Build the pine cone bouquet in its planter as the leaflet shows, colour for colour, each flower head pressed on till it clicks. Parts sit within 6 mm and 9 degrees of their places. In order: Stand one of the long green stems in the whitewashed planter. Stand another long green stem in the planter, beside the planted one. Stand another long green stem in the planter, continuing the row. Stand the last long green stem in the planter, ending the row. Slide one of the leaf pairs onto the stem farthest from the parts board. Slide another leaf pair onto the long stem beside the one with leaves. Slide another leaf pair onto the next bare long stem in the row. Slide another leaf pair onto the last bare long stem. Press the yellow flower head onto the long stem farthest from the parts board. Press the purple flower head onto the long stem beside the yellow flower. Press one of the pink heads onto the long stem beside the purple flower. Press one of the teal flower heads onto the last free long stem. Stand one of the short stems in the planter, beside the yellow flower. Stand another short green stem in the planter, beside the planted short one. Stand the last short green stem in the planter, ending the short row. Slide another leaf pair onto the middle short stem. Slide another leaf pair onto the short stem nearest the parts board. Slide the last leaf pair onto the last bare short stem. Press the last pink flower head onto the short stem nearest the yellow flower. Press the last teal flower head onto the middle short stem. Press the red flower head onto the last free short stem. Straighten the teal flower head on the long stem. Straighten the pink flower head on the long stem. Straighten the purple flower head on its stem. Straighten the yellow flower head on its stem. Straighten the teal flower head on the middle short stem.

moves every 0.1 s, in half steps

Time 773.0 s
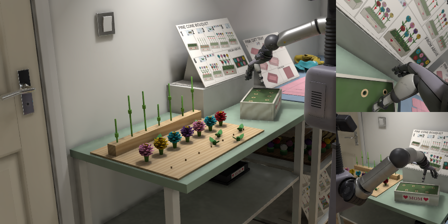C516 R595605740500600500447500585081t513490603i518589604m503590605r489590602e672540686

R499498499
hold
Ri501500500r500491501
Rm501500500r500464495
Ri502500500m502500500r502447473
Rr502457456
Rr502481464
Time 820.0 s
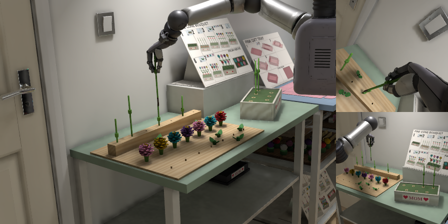C516 R489569643499600500421499561006t512529605i520548606m505548606r492535550e580513653

R615474576501492499500e620496578
R616484577501490499500e624508571
R616490577500490500500e630522565
R615494579500488500500e632536556
R615496579500488500500e632548548
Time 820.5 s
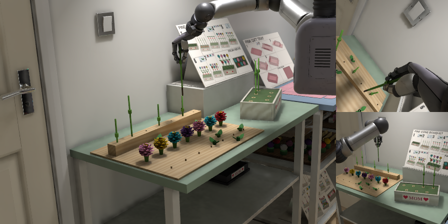C516 R513565660498600500417499556006t512529605i520548606m505548606r492535550e606515668

R615498579501488499500e630562538
R613500577501488499500
R615502576501488499500t499507498
R613502577500486500500
R613504577500486500500
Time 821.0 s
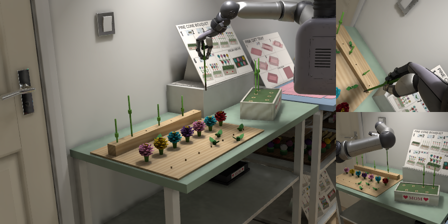C516 R537565677498600501412498548006t512529605i520548606m505548606r492535550e633530674

R613504577500488500500
R613506577501490499500
R613506577501490499500
R613506580501490499500
R613506580501492499500
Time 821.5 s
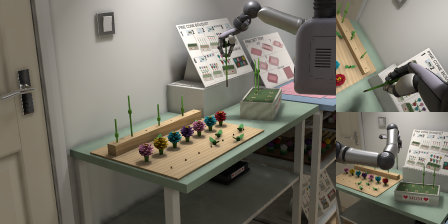C516 R560566694497600501408497540006t512529605i520548606m505548606r492535550e650553670

R613510580500494497500
R612514579500494497500
R610520577
R605530572501496499500
R582544558501496499500
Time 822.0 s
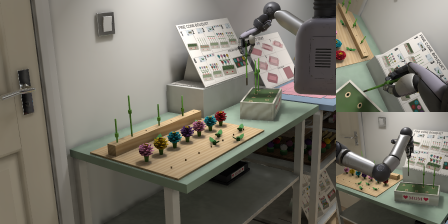C516 R583570711498600501407498536006t512529605i520548606m505548606r492535550e656564664

R559556539
R529554521
R512546508
R501528501
hold
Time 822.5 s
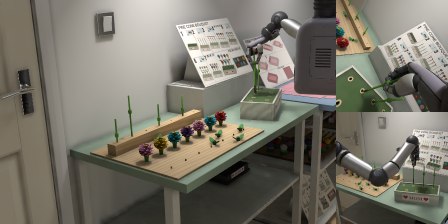C516 R590580716498600501406498535006t512529605i520548606m505548606r492535550e659568660

hold
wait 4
R496500499
hold
hold
R499498499
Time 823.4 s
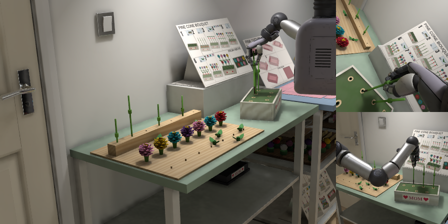C516 R590581716498600501406498535006t512529605i520548606m505548606r492535550e659568660

hold
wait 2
Rt501507498m500496497
hold
hold
R498512496502500504500
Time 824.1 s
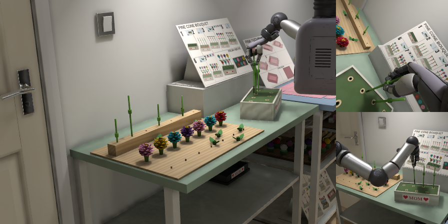C516 R590581716498600501406498535006t512529605i520548606m505548605r492535550e659568660

R497526495503500505500
R497540495e505528483
R496542496
R497540497
R497540497
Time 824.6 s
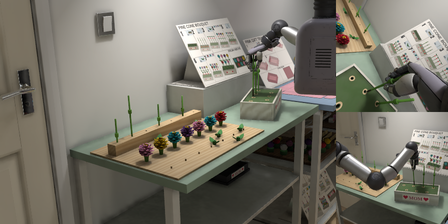C516 R590587715496600502406495535003t512531604i520547605m505546604r492535550e660572657

R499536499t501506498m500498500
R500530497t501503499m500500501
R500530497t501504499
R499532499
R499530501
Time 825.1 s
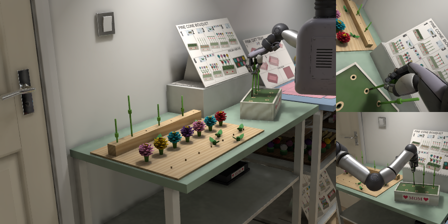C516 R590591715495600504406494535000t513533604i519545605m505545604r492535550e661573656

hold
hold
R497518503
R499508501
R499496501
R499486501
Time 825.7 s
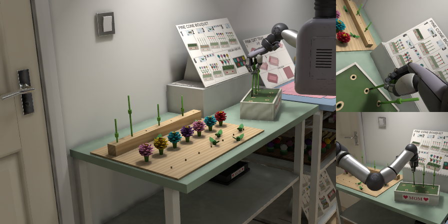C516 R590591715496600503406495535000t513533604i519545605m505546605r492535550e661573657

R497478500e493498505
R497474497m500498499
R498478496
hold
hold
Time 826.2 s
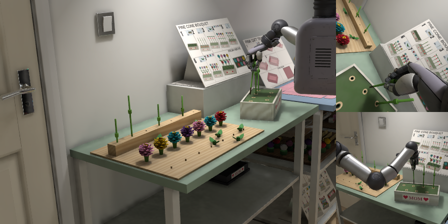C516 R590587715496600502406495535000t513534604i519545605m505546605r492535550e660572657

hold
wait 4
R499500499500500497500
R497498500498500493500
R497498500497500492500
R497498500495500490500
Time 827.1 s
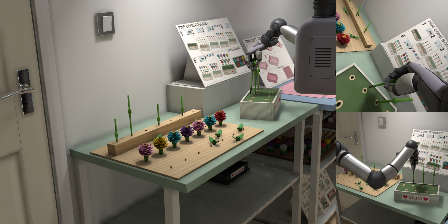C516 R590587716498600502406498535000t513534604i519545605m505546605r492535550e660571658

R497498497495500490500
R497500497495500490500
R497500497497500489500
R499504499497500489500
R499510499
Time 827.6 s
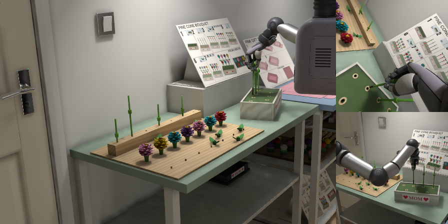C516 R590587716506600498406506535000t513534604i519545605m505546605r492535550e659567661

R499518499498500496500
R499524499t499503499m500497498
R499524499
R499518499
hold
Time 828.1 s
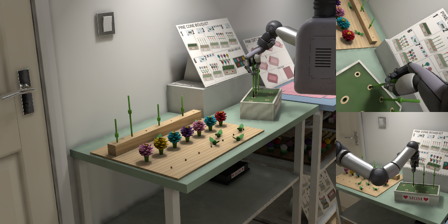C516 R590591716508600497407508535000t513534604i519545605m505546604r492535550e659567661

hold
hold
hold
R500508497
R501518499
R501524499499500499500
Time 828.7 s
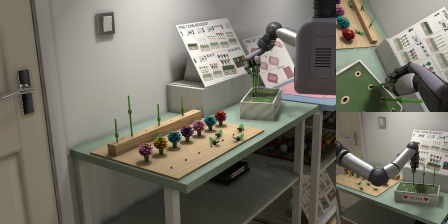C516 R590593716508600498407508535000t513534604i519545605m505546604r492535550e659568660

R501526499
R500522497
R500520497
R499516499e498510496
R500514500
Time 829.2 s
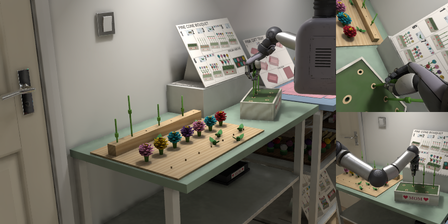C516 R590598716508600497407509535000t513534604i519545605m505546604r492535550e660569659

hold
hold
hold
hold
Rt499501500m500499500
Rt501500500m500499500
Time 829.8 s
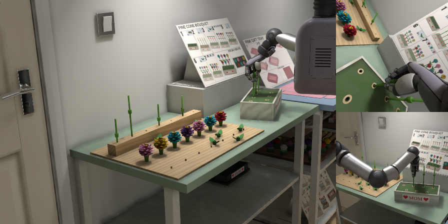C516 R590599716508600497407509535000t513533604i519545605m505546604r492535550e659570659

Rt500499500i500502500m500502500
Rt500497500i500503500m500503500
Rt499496500i500505500m500504500
Rt499492500i500509500m500508500r500500501
Rt499492500r500499503
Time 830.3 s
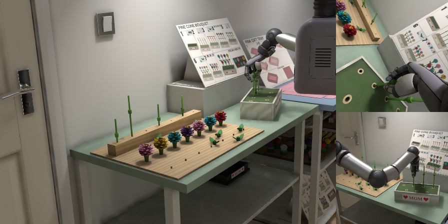C516 R590599716508600497407509535009t513529604i519550604m506551605r492535550e659570659

Ri501506500r500499504
Ri501503501m500502501r500499504
Rm500501501r500500503
Rt500499500
hold
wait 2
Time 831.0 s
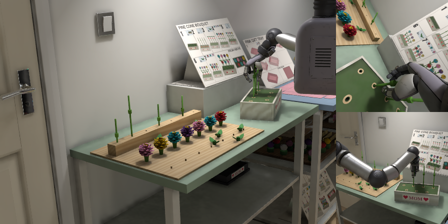C516 R590599716508600497407509535021t512523604i520556605m506556606r492534555e659570659

R499486499t500491501i500508500m500508500
R499470499t500489501i500510500m500510500
R499446499t500491500
R500428497
R500412497e488476519
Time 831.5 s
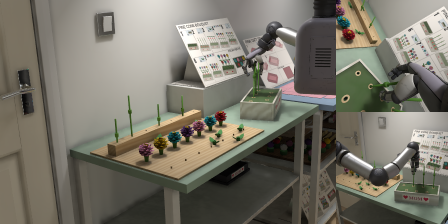C516 R590591716508600497407509535041t512512604i520566605m506566606r492534555e659567660

R496402496e483474522
R478394483
R456394468
R431408449500502500500
R411428434
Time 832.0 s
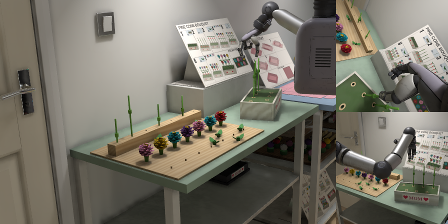C516 R583570710508600497407509535042t512512604i520566605m506566606r492534555e655560666

R398448422501502501500
R391462418501502501500
R389474414501504501500
R389480414
R389486414500504503500
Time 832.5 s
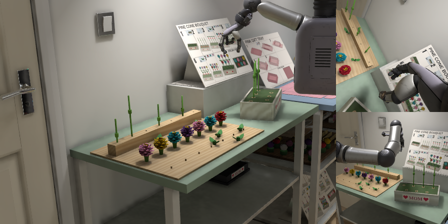C516 R563564695508600498408508537042t512512604i520566605m506566606r492534555e648548671

R388488416500504503500
R386490414502504504500
R386494414502504504500
R386496414500504506500
R388498413500506506500
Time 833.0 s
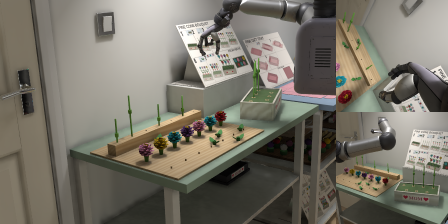C516 R538562676506600498409506540042t512512604i520566605m506566606r492534555e633530674

R386498414
R386500414502506504500
R386502414502506504500
R388504413502506504500
R388504413502504504500e381464456
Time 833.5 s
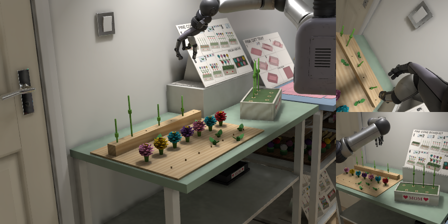C516 R514563658504600499410504544042t512512604i520566605m506566606r492534555e609514669

R388506413502504504500e380476449
R388508413502504504500e381486441
R388510413502504504500e383494433
R389514414
R389516414500504503500
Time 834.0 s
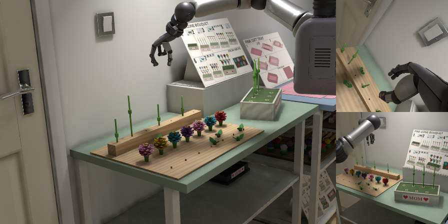C516 R491565640502600500412502547042t512512604i520566605m506566606r492534555e585511656

R391520415
R391524415502504504500
R394534418e404552400
R402544423
R422556438
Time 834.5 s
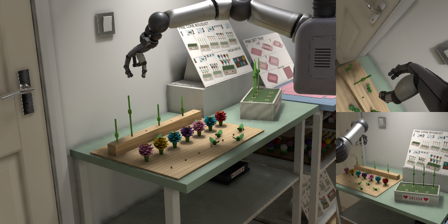C516 R469572623501600500413501549042t512512604i520566605m506566606r492534555e563519636

R445564456
R470560476
R488550492
R499532499
hold
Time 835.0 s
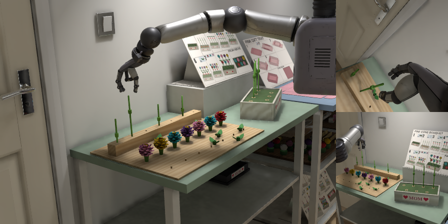C516 R463583619501600500413501549042t512512604i520566605m506566606r492534555e557528626

hold
hold
R501498499
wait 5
R504498498
hold
hold
hold
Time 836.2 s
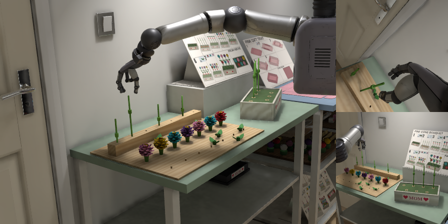C516 R464583619501600500413500549042t512512604i520566605m506566606r492534555e557528627

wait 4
R503522497t500506500i500495500m500494500
R501548496500502500500
R501574496i500495500m500494500
R500582497t500504500i500494500m500494500e493548496
R501574499t500504500i500494500m500494500
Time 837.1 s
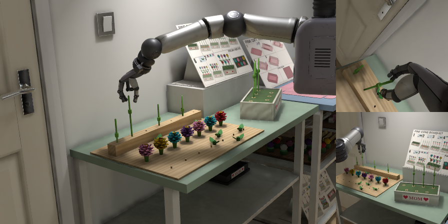C516 R464593619501600500413501549029t512518604i520560606m506559606r492534555e556533626

R503558497t500504500i500494500m500494500
R503532497t500504500i500494500m500494500
R503514497t500504500i500494500m500494500
R501502499t500504500i500494500m500494500
Rt500504500i500494500m500494500
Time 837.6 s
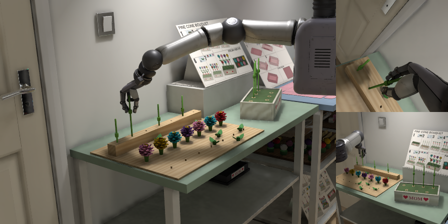C516 R464601619501600500413500549014t513524605i520551606m506549606r492534555e555537626

Rt500505500i500494500m500494500
Rt500505500i500494500m500494500
Rt500502499i499498499m500498499
Rt501506498i499497498m499497498r500500499
Rt501507498r500500497
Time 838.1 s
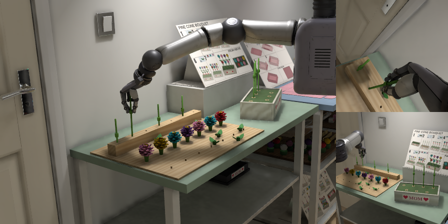C516 R464601619501600500413501549007t513526605i520546606m505544606r492534555e555537626

Rt501508498i499496498m500497498
Ri499495499
Rm500497499r500500498
hold
hold
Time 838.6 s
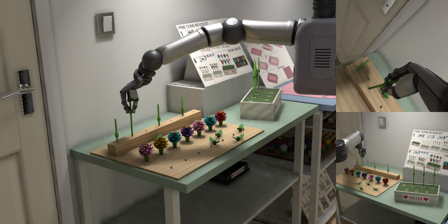C516 R464601619501600500413501549006t513527604i520546606m505544606r492534551e555537626

Rr500501498
R501496499
R501482499
R501464499
R503440497
R507420498
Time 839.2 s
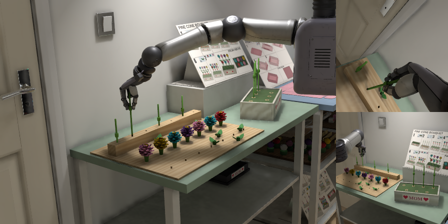C516 R464596619501600500413500549006t513527604i520546606m505544606r492535549e556535626

R525404509
R547398526500498500500e540424560
R572408546
R592422559499498501500
R604440566
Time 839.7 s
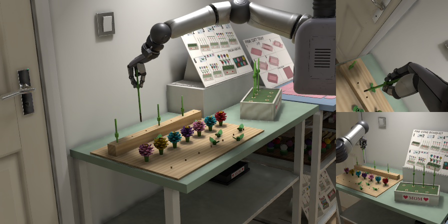C516 R473578625500600500413500549006t513527604i520546606m505544606r492535549e565519638

R613452569500496500500e602446596
R614462570e608462592
R616468572501496499500e612476587
R614474573500496500500
R616478574500494500500
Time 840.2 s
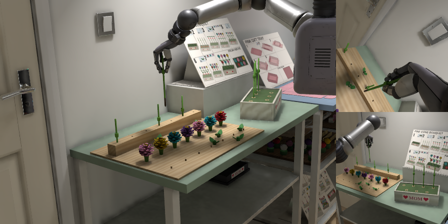C516 R496570641499600500411499547006t513527604i520546606m505544606r492535549e587511657

R616482574
R617484573501494499500
R616486574501494499500e632538554
R616488574501494499500e634556548
R617492576501494499500
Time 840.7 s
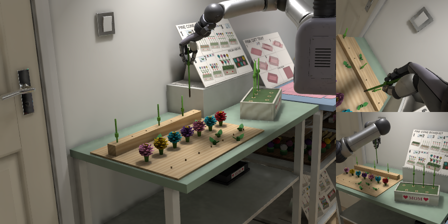C516 R517566655498600501410498543006t513527604i520546606m505544606r492535549e614515670

R617494576501494499500
R616498574501494499500
R616500574500494500500
R616504574499494499500
R616506574500494497500
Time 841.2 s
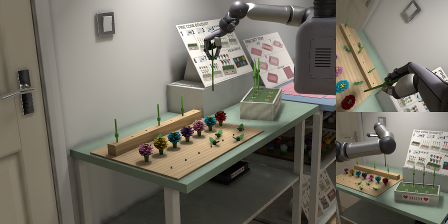C516 R544565673497600501408497539006t513527604i520546606m505544606r492535549e640537674

R616510574500494497500
R616512574
R617516576501496499500
R616520574
R613528574
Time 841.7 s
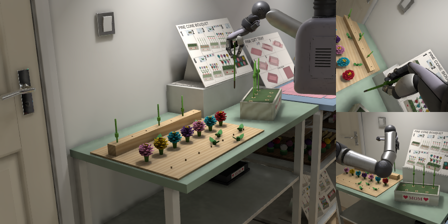C516 R567568688497600501407497535006t513527604i520546606m505544606r492535549e653562666

R604536569500498497500
R587548556
R565554542t500507499i499494498m500498500
R538554523
R518544510
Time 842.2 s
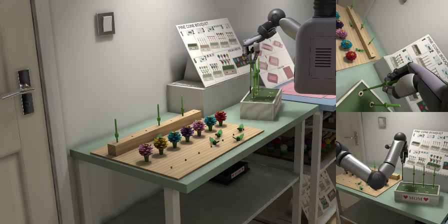C516 R584577700498600501406497534006t512526605i521545606m505544606r492535549e659572658

R504528501
hold
R499504499
hold
hold
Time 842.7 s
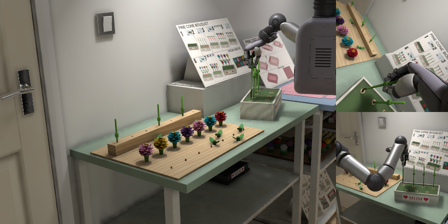C516 R585581700498600501406498535006t512527605i521545606m506544607r492535549e660574656

hold
hold
Rt502507498m500497498
R496498499
hold
hold
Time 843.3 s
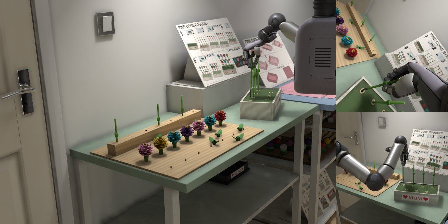C516 R584581700498600501406498535006t512526605i521545606m506544606r492535549e660573656

hold
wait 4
R494512500503500497500
R492526500504500493500e497504500
R492538500t503507498
R493540499
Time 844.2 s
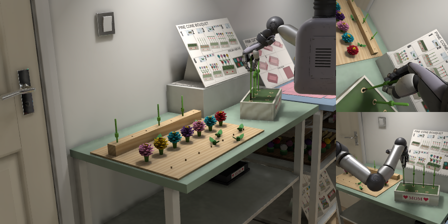C516 R583585701501600502406500535006t513526605i521545606m506544606r492535549e660574656

R497540497
R500538497
R500534497
R499528499
R499524499
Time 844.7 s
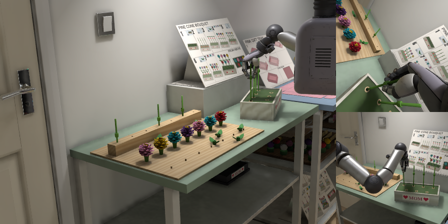C516 R583592701501600502406500535006t513526605i521545606m506544606r492535549e661576654

R499518499
hold
R499504499
hold
hold
Rt501506499i498496499m500499500
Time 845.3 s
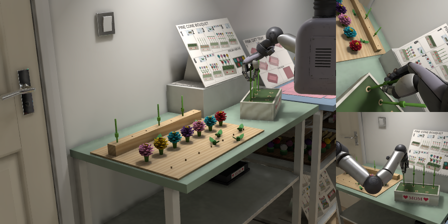C516 R583594701501600502406500535006t513526605i521545606m506544606r492535549e662576653

Rt500502500i499499500
Rt500499500i500501500m500501500
Rt500498500i500502500m500502500
Rt500497499i500503499m500504499
Rt500496500i500504500m500505500
Rt500493500i500510500m500511500r500499503
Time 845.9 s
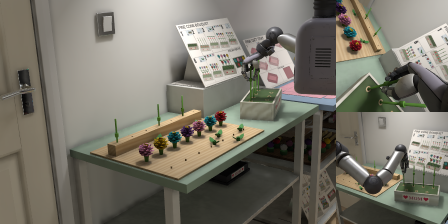C516 R583594701501600502406500535013t513523605i521549606m506548606r492535549e662576653

Rt500497500i500508500m500509500r500499504
Rt500501499i499505499r500499505
Rt500503500
hold
Rm499500500r500500501
hold
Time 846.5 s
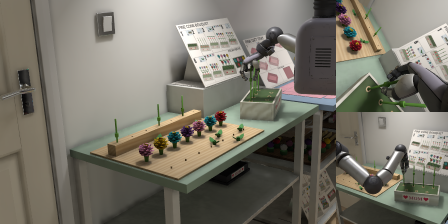C516 R583594701501600502406500535022t513522605i520556605m506557606r492534555e662576653

hold
R499484499e495502503
R499466499
R499446499
R499436499
R499438499
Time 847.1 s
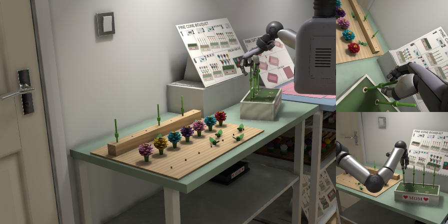C516 R583587701501600503406500535022t513522605i520557605m505557606r492534555e661575655

R499446499
R499466499
R499482499
hold
hold
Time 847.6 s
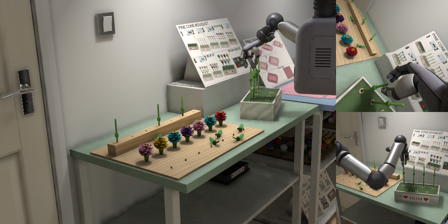C516 R583581701501600502406500535022t513522605i520557605m505557606r492534555e660572658

hold
Rt499499500i500502501m500499499
Rt499492501i499510502m500493495
Rt499481501i497521501m499484481
Rt500473499i495526498m500483469
Rt500475498i495522497m501490467
Rt501484497i496512497m501496477
